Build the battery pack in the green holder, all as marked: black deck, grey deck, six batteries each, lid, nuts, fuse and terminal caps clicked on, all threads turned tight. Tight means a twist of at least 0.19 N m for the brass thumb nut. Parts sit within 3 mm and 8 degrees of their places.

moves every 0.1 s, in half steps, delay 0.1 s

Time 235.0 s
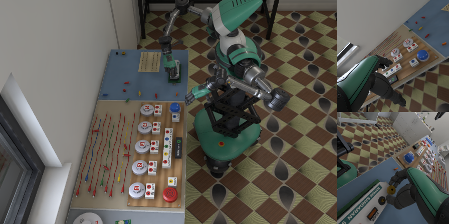C550 R494874648501600502536501407027t515527624i524568625m506569625r490542557l478542551e510814746 L528829545499600500600501495096t515512623i521394624m504394625r487393622l472396602e628817533

R500498498500384500500t500498500r500499506l501499505e456512404
R502500500500384500500
R500502500502384500500i500501500r500500504l500500503e471500398
R500502500502394501500r500500502
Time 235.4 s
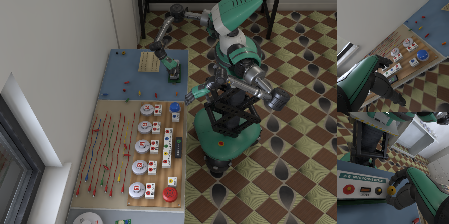C550 R494874648501600501593500462029t515525624i524569625m506569625r490540563l479539557e502817728 L528829545499600499600501495096t515512623i521394624m504394625r487393622l472396602e628816533

R498500499502434501500r500500502l500500502
R500500500502474501500
hold
hold
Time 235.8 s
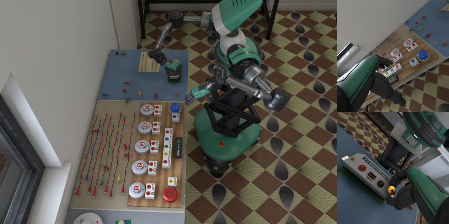C550 R494874647500600502599500512030t515525624i524570625m506569625r490540565l478539559e499817716 L528829545499600500600501495096t515512623i521394624m504394625r487393622l472396602e628816533

hold
Rt500499500
R500500500500502500500t500504500i500495500m500494500
Rt500510500i500489500m500489500
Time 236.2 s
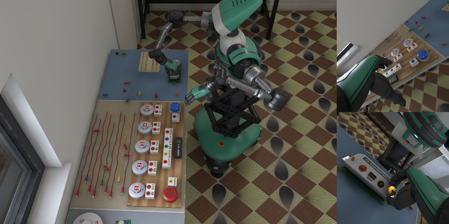C550 R494874648500600502599500512030t514525624i524570625m506569625r490541566l478539559e499817716 L528829545499600500600501495096t515512623i521394624m504394625r487393622l472396602e628816533

R500500500500504500500i500489500m500489500
R500498500500508500500t500503501i500495500m501500500
R498500500500522500500t501503499i499500499m500497498
R498502500500540500500t502510497i499497499m500494497r500500498l501500499e506496532
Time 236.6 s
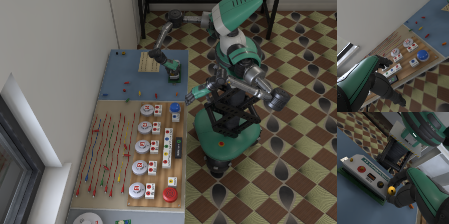C550 R494874648500600502600500507020t514528625i525562626m506564626r490541566l478539559e499817716 L528829545499600500600501495096t515512623i521394624m504394625r487393622l472396602e628816533

R500500502500562502500t502515495i498494498m499490496r500500497l501500497
R500498502499580502500t502512496i499494498m500492497
R500500502498590500500t502513496i499494498m500491497r500500497e524496583
R499500502498594500500t502514496i499493498r500500497l501500498
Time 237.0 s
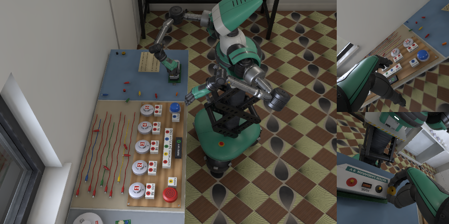C550 R494874648500600503592501461018t515530624i524562625m506564626r490540563l479539557e501817726 L528829545499600500600501495096t515512623i521394624m504394625r487393622l472396602e628816533

R499498502500594500500t502516495m499490496l501501498
R499498502500594502500r500500497l500501498e536484574
R499500502499592502500l500500498
R499498502499592502500t502515496i498492497r500501497l500500498e535474553
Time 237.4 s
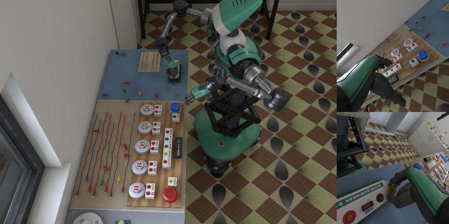C550 R494874647500600503547502412018t515530624i524562625m506564626r490540560l479540554e507815742 L528829545499600500600501495096t515512623i521394624m504394625r487393622l472396602e628816533

R499498502498590500500
R500500502498586500500e525464527
R500500502499582502500r500501498l500501499 Le502494501
R500500502500580502500e508496506
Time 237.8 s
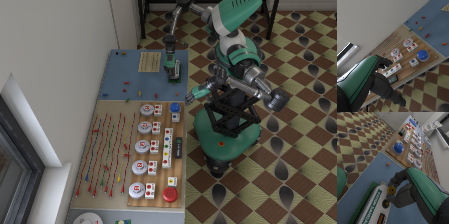C550 R495875647501600501486502401018t515531624i524562625m506564626r490541558l479540553e514809750 L528829545499600500600501495096t515512623i521394624m504394625r487393622l472396602e627817533

R500500502500580502500e497528503
R500504500500586500500t501515495r499501499l500501499
R496500501499576502500
R497500503499544502500
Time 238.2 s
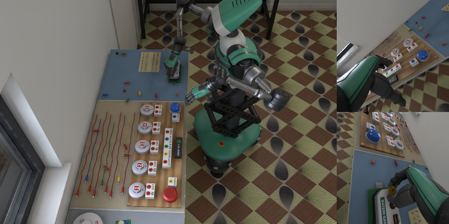C550 R495874647502600500434501425018t512530624i523561625m507567626r490542556l478542551e513810750 L528829545499600500600501495096t515512623i521394624m504394625r487393622l472396602e628816533

Rt505514496i499495499r500501500
hold
R499500502500500500500
hold
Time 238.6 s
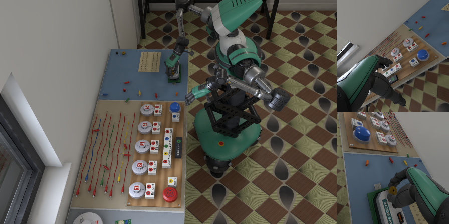C550 R495874646501600498426500433018t513531624i523560625m507567627r490543556l478542551e512811748 L528829545499600500600501495096t515512623i521394624m504394625r487393622l472396602e628816533

Rm499484493
hold
hold
R499500504502498500500t503512497i500497499m498487495
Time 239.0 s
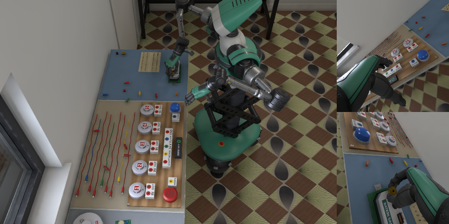C550 R495874646501600498426499433017t514531624i523560625m508566626r490543556l478542551e512811749 L528829545499600500600501495096t515512623i521394624m504394625r487393622l472396602e628816533

R499500504502492501500t501505499i500499500m499495498
R496500507504462501500t499500500i500501500m500501500
R495500512506430501500t500499500
R494500510506414501500t499498500i500501500m500503500
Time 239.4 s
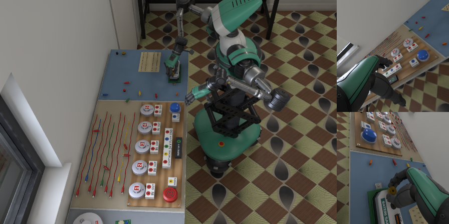C550 R495874647502600500439501421020t516530624i524562625m507567626r490543556l478542551e513811750 L528829545499600500600501495096t515512623i521394624m504394625r487393622l472396602e628816533

R495498505502412501500t499498500i499500500m500503500
R497500503500412500500t499495500i499502499m500505500
R499500502500412498500t500496500i499504499m500502499r500500503l500500503e483518479
R500500500498430499500m499500499r500498506l501498505
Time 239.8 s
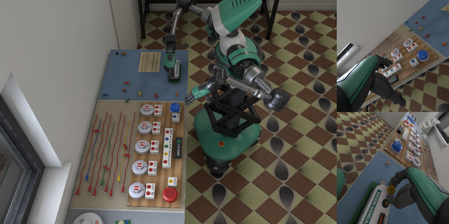C550 R494874648501600502497502400028t514526624i523567626m507571627r490543556l478542551e514812752 L528829545499600500600501495096t515512623i521394624m504394625r487393622l472396602e628816533

R500498500498464500500i500503499r500496505l501497505
Ri501501500r500498505l501498504
R502498500500498500500r500501503l500500503
Rm500499500r500501503l500500502
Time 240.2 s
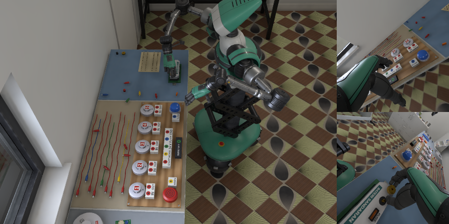C550 R494874648501600502520502402031t514525624i523570625m506571626r490540563l479539557e512815749 L528829545499600500600501495096t515512623i521394624m504394625r487393622l472396602e627816533

Rr500500502l500500502
Rt501505500i500496500m500494499r500499502
R501500498500502500500t501510500i500490500m500489499
R501500498500504500500t500511500i500489500m500489500
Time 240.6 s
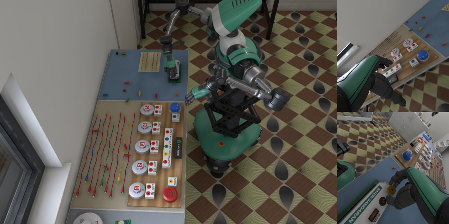C550 R494874648501600502520501402026t515527624i524568625m506567625r490540565l478539559e512815749 L528829545499600500600501495096t515512623i521394624m504394625r487393622l472396602e628816533

Rt500501500i500501500m500499500
R500500502500502500500t501513495i499498498m499495496r500500498l501500499
R500502502500504500500t503525489i498492496m499490493r500500497l501500497
R500500500500510500500t504530486i498487495m499485492
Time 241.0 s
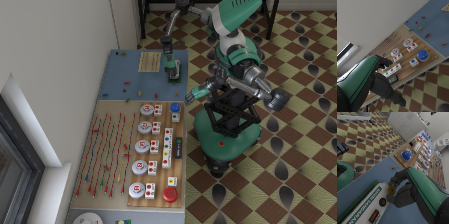C550 R494874647501600502518502402019t515531624i524564625m506565625r490540565l479539559e512815749 L528829545499600500600501495096t515512623i521394624m504394625r487393622l472396602e628816533

R502498500500522500500t503528488m500486494r500500497
R502498500500530500500t502525490i498487496m500485495r500500497l501500498e509484510
R500498500500534500500t502519493i498490497m500488496l501501498
R500498500500526500500r500500497l500500498
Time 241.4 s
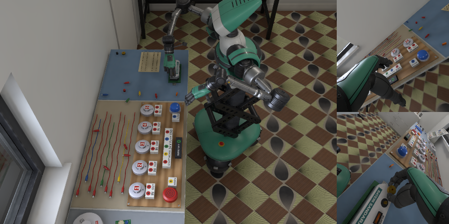C550 R495874647501600502502501400017t515532623i524563624m506565625r490540561l479539556e513813750 L528829545499600500600501495096t515512623i521394624m504394625r487393622l472396602e627817533

R500498500500514500500l500500498
Rt503520493r500501497l500500498
hold
hold
R500498500500518502500r499501498l500501499
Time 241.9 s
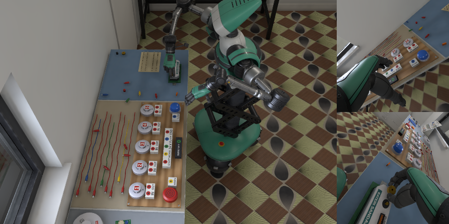C550 R495874647502600501492501400018t515532623i524564624m506565625r490541558l479540553e514812751 L528829545499600500600501495096t515512623i521394624m504394625r487393622l472396602e627817533

R498498500500534502500
R498498500498528500500
Rr500502499l500501499
R500498500500502500500
